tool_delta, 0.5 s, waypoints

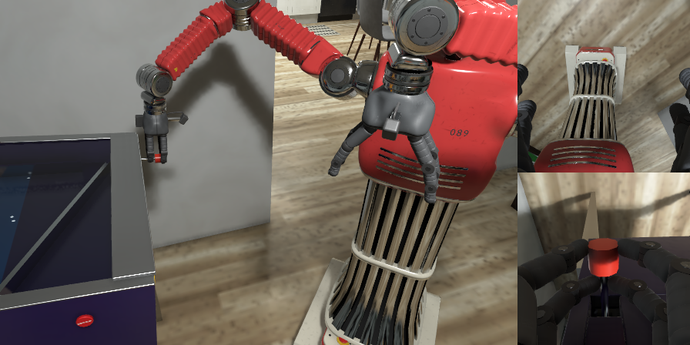R -303 612 926, -13 99 -4, 31 0 -95, 21, tips 19 -19 146, 18 19 146, -18 11 143, -18 -11 143. L 198 348 476, 0 100 0, -89 0 45, 126, tips 18 74 147, 18 -74 147, -18 -74 147, -18 74 147. Camera 1483, 0 59 81, 100 0 0

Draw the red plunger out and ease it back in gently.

R495500500500501499486t499525488i500465481m500473484r500527484 L500499500500500500500
